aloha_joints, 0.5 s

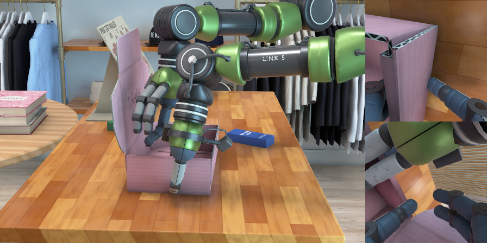R joints -32 6 88 7 -83 -36, 484 127 121, 29 73 -62, 23 57 79, 20, tips 0 -20 146, 12 17 147, -12 17 146. L joints -15 -9 93 -24 -79 -69, 431 137 20, 19 -32 -93, 6 95 -31, 6, tips 0 9 144, 12 -13 146, -12 -15 145. Torso joints 755. Base. Camera 370 1125 422, 4 -96 -27, -100 -5 0
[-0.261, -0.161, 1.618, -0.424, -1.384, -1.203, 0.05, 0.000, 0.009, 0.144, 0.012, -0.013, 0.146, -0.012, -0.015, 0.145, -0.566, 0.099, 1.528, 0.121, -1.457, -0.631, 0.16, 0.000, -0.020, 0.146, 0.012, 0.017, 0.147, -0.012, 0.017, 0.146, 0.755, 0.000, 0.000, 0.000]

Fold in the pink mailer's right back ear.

[-0.259, -0.161, 1.616, -0.423, -1.382, -1.205, 0.00, 0.000, -0.009, 0.135, 0.012, 0.007, 0.136, -0.012, 0.000, 0.140, -0.449, -0.027, 1.731, -0.028, -1.661, -0.892, 0.33, 0.000, -0.031, 0.145, 0.012, 0.029, 0.147, -0.012, 0.029, 0.146, 0.755, 0.000, 0.000, 0.000]
